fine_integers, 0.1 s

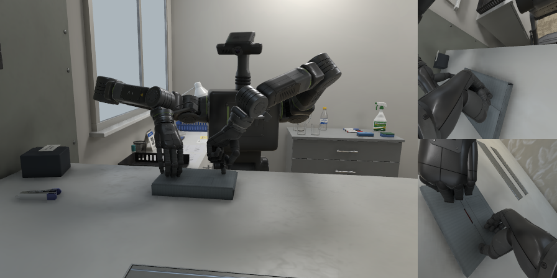R 432 -258 50, -4 -2 -100, 95 32 -4, 38, tips 15 20 124, 21 73 125, 4 73 125, -12 75 122, -27 76 109. L 431 -111 47, 30 -5 -95, 70 70 18, 0, tips 21 -44 80, 17 -48 125, 6 -43 74, -10 -40 67, -22 -38 60. Camera 1375 -188 346, -98 3 -21, 3 100 0
43246,-25838,4969,-18230,-25300,553,3790,1490,1990,12407,2069,7255,12527,399,7306,12499,-1199,7468,12156,-2739,7612,10929,43114,-11078,4675,11152,26145,958,0,2089,-4387,8045,1714,-4803,12460,600,-4338,7445,-1011,-4003,6656,-2196,-3830,5999

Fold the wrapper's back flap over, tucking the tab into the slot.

43133,-25910,4641,-18193,-25284,613,3786,1507,1962,12431,2130,7238,12528,473,7288,12531,-1202,7451,12152,-2730,7622,10921,42856,-11184,4058,11230,26200,973,0,2147,-4380,8039,1417,-6486,12753,574,-4379,7451,-1020,-4009,6661,-2187,-3832,5992
